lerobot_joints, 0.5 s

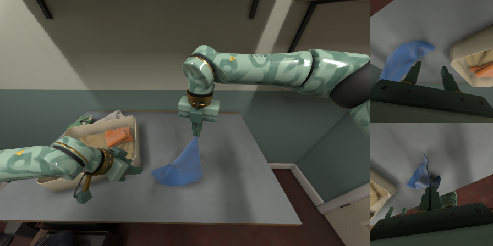R joints 114 18 -96 96 -109 106 58, 457 -40 262, 2 0 -100, -26 -97 0, 3. L joints 89 67 -96 143 75 -74 70, 392 184 156, 42 -29 -86, 56 83 -1, 50. Torso joints 331. Base. Head 0 40. Camera 154 0 557, 77 0 -64, 0 -100 0
{"right_j1.pos": 113.8, "right_j2.pos": 18.5, "right_j3.pos": -96.3, "right_j4.pos": 96.0, "right_j5.pos": -108.9, "right_j6.pos": 105.9, "right_j7.pos": 57.8, "right_grip.pos": 2, "left_j1.pos": 89.0, "left_j2.pos": 67.0, "left_j3.pos": -95.5, "left_j4.pos": 143.3, "left_j5.pos": 75.5, "left_j6.pos": -74.1, "left_j7.pos": 70.1, "left_grip.pos": 46, "t1.pos": 331.3, "forward.pos": 0.0, "left.pos": 0.0, "turn_left.pos": 0.0, "pan.pos": 0.1, "tilt.pos": 40.0}

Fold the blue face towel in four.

{"right_j1.pos": 123.0, "right_j2.pos": 24.0, "right_j3.pos": -96.6, "right_j4.pos": 89.3, "right_j5.pos": -106.6, "right_j6.pos": 115.1, "right_j7.pos": 58.7, "right_grip.pos": 0, "left_j1.pos": 78.0, "left_j2.pos": 54.5, "left_j3.pos": -94.3, "left_j4.pos": 142.8, "left_j5.pos": 52.1, "left_j6.pos": -69.1, "left_j7.pos": 76.0, "left_grip.pos": 46, "t1.pos": 331.3, "forward.pos": 0.0, "left.pos": 0.0, "turn_left.pos": 0.0, "pan.pos": 0.1, "tilt.pos": 40.0}
